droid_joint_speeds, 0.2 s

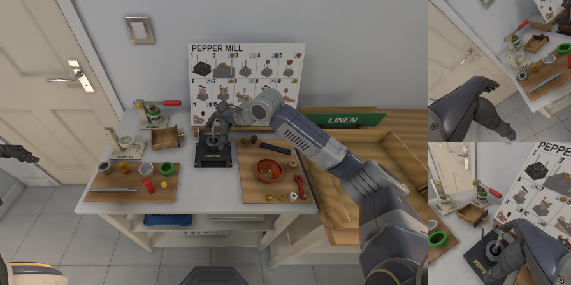R joints 29 65 -70 88 62 -64 37, 549 1 116, -14 36 -92, 93 36 0, 96, tips 15 -12 123, 24 104 125, 7 106 125, -10 40 66, -21 39 60. L joints -81 -59 137 108 74 -103 -12, 328 479 197, 0 0 -100, -100 0 0, 96, tips 15 12 123, 21 -106 124, 4 -106 125, -13 -107 122, -28 -104 102. Torso joints 560. Base. Head 0 49. Camera 111 1 578, 66 0 -75, 0 -100 0

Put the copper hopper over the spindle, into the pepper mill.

[-0.06, 0.30, 0.16, 0.02, 0.21, -0.21, 0.11, 0.00, 0.000, 0.000, 0.000, 0.000, 0.000, 0.000, 0.000, 0.000, 0.000, 0.000, 0.000, 0.000, 0.000, 0.000, 0.000, 0.01, 0.03, -0.02, 0.01, -0.02, 0.01, -0.02, 0.00, 0.000, 0.000, 0.000, 0.000, 0.000, 0.000, 0.000, 0.000, 0.000, 0.000, 0.000, 0.000, 0.000, 0.000, 0.000, 0.010, 0.000, 0.000, 0.00, 0.00, 0.00]
